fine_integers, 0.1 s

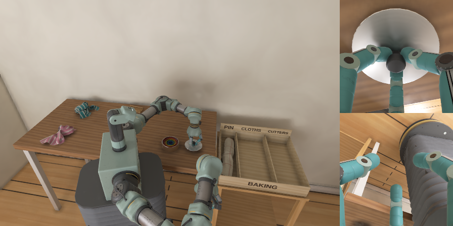R 365 -291 1041, -1 0 -100, -94 35 1, 49, tips 0 -32 146, 28 16 147, -28 16 146. L 473 251 896, 0 0 -100, 98 -18 0, 13, tips 0 15 145, 13 -8 145, -12 -7 145. Base. Camera 141 -808 1880, 14 82 -55, 98 -18 -2
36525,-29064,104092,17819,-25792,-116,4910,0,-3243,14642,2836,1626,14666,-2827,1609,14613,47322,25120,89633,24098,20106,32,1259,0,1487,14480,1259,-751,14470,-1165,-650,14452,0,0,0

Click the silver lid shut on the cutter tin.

36491,-29066,104104,17824,-25799,-109,4908,0,-3226,14640,2849,1623,14661,-2833,1621,14607,45593,25801,92670,24112,20104,9,0,0,400,13961,-211,71,13659,250,159,13637,-8,-1,1
